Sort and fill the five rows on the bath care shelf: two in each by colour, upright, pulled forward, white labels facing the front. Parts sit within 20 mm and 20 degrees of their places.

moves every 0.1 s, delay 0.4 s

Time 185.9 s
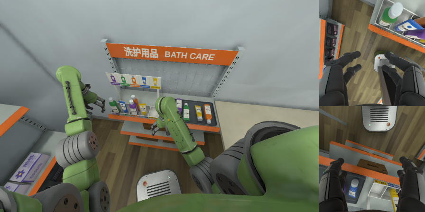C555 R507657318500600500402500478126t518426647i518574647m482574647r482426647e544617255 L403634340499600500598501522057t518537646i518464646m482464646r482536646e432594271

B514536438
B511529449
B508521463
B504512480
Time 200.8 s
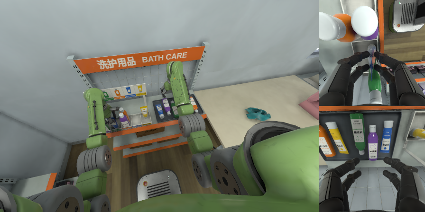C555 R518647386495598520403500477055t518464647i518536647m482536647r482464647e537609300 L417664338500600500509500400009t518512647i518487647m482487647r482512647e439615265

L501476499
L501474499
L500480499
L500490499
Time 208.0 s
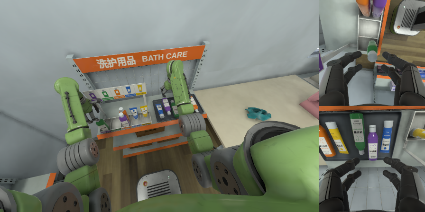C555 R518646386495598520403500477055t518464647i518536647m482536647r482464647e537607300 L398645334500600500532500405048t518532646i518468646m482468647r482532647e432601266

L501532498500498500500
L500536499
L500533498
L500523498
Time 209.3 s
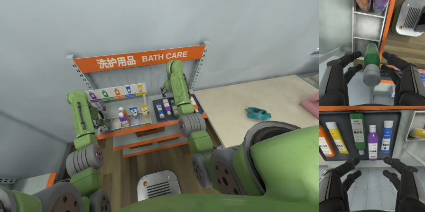C555 R518646386495598520403500477055t518464647i518536647m482536647r482464647e537607301 L398663334500600500534500406047t518531646i518468646m482468647r482531647e433611265

Lt500494500i500505500m500505500r500495500
Lt500499500i500506500m500501500r500498500
Lt500496498i500506498m500506498r500494498
Lt500489496i500515495m500515495r500485495
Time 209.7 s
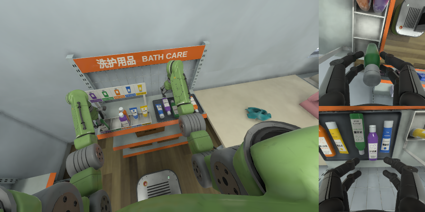C555 R518646386495598520403500477055t518464647i518536647m482536647r482464647e537607301 L398663334500600500534500406035t518525647i518474647m482474647r482525647e433611265

Lt500482493i500523490m500524490r500476490
Lt500482493i500524490m500525490r500475490
L501497499m500525490
L501487499
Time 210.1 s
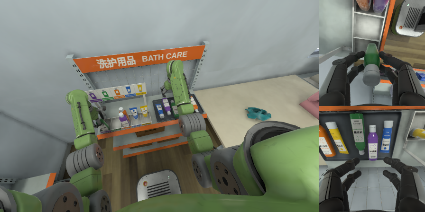C555 R518646386495598520403500477055t518464647i518536647m482536647r482464647e537607301 L398663334500600500534500406030t519523647i518477647m482476647r482523647e433611265

L501477499
L501474499
L500476498
L500484498
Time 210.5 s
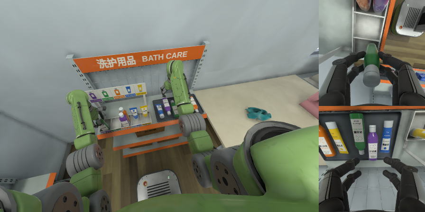C555 R518646386495598520403500477055t518464647i518536647m482536647r482464647e537607300 L398663334500600500534500406025t519520646i518479646m482478646r482521646e433611265

hold
hold
hold
L504494503500501500500
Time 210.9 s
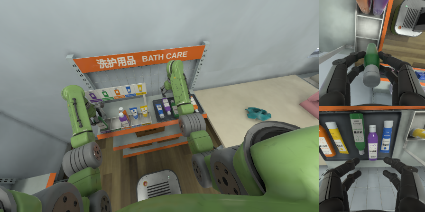C555 R518646386495598520403500477055t518464647i518536647m482536647r482464647e537607300 L398654333500600500534501406025t519520646i518479646m482478646r482521646e433606265

L509490507500502500500
L519493516500505500500
L527500523500507500500
L531506527500508500500
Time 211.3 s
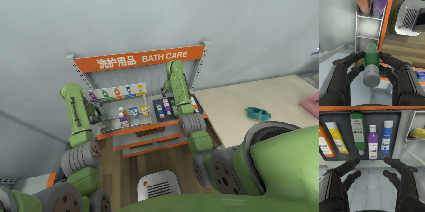C555 R518646386495598520403500477055t518464647i518536647m482536647r482464647e537607300 L398653333500600500534500406025t519520646i518479646m482478646r482521646e433606265

L530508527500508500500
L523514519500506500500
L513519511501503500500
L506522503
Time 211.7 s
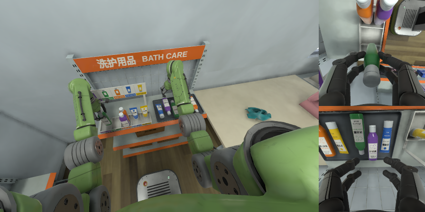C555 R518646386495598520403500477055t518464647i518536647m482536647r482464647e537607301 L407652342500600500526500404025t519520646i518479646m482478646r482521646e434604270

L502521500501501500500
L500513498
L500504499
hold
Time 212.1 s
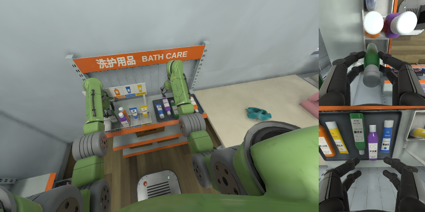C555 R518646385495598520403500477055t518464647i518536647m482536647r482464647e536607300 L414659349500600499519499402025t519520646i518479646m482478646r482521646e436605275

hold
L501501499t500492497i500512496m500513496r500487496
Lt500501500i500501500m500501500r500499500
L500501498i500499500m500499500r500501500
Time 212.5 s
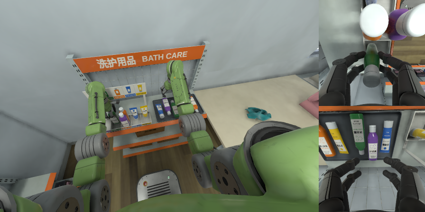C555 R518646386495598520403500477055t518464647i518536647m482536647r482464647e537607300 L415664350500600500519500402025t519520646i518479646m482478646r482521646e437608276

Lt500501500i500499500m500499500r500501500
Lt500501500i500498500m500498500r500501500
Lt500502500i500498500m500498500r500502500
Lt500506500i500494500m500495500r500505500
L500497499t500504500i500497500m500497500r500503500
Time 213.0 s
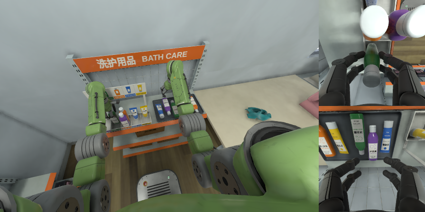C555 R518646386495598520403500477055t518464647i518536647m482536647r482464647e536607301 L415664350500600500519500402029t519522646i518477646m482476646r482523646e437608276

L501485499t500508500i500493500m500493500r500507500
L501471499t500507500i500494500m500494500r500507500
L502462497500504500500
L504459496500508500500i500497500
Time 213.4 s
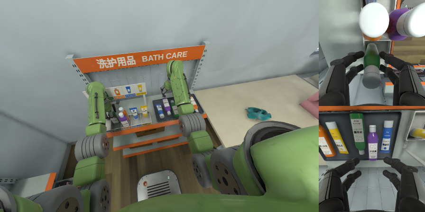C555 R518646386495598520403500477055t518464647i518536647m482536647r482464647e537607300 L415664349500600500519500402037t519526646i518473646m482473646r482526647e437608275

L513465496500512500500
L523475496500516500500
L535487492499516500500
L542496487499514500500
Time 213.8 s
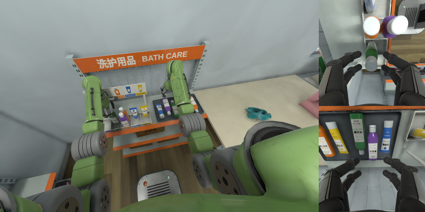C555 R518646385495598520403500477055t518464647i518536647m482536647r482464647e537607300 L415652349500600500515501401050t519533646i518467646m482467646r482533647e437603275

L538502485499510500500
L529503486500509499500
L516502491500517499500
L505501496499527499500
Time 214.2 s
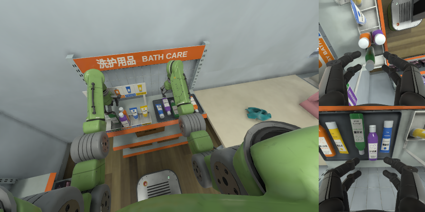C555 R518646385495598520403500477055t518464647i518536647m482536647r482464647e537607300 L426643347499600500494500400051t519534646i518467646m482466646r482534647e441599273

L499500499499537500500
L499500499500544500500
L500499499500547500500
L500499498500546500500e499501502
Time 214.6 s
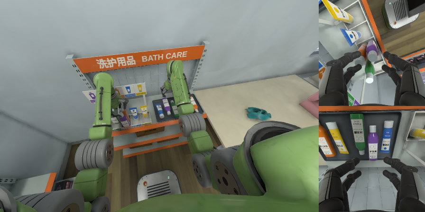C555 R518646386495598520403500477055t518464647i518536647m482536647r482464647e536607301 L436644343500600501477501403051t519534646i518467646m482466646r482534647e445601268

L500499498500539500500
L500499499500529500500
L500500499500516500500
hold
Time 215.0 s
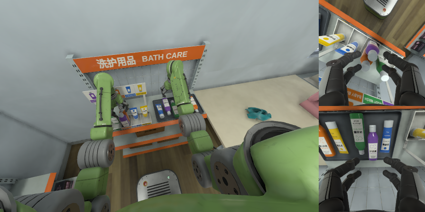C555 R518646386495598520403500477055t518464647i518536647m482536647r482464647e537607300 L436644343500600500420500439051t519534646i518467646m482466646r482534647e446603268

hold
L500499499500500500500
hold
L500501498
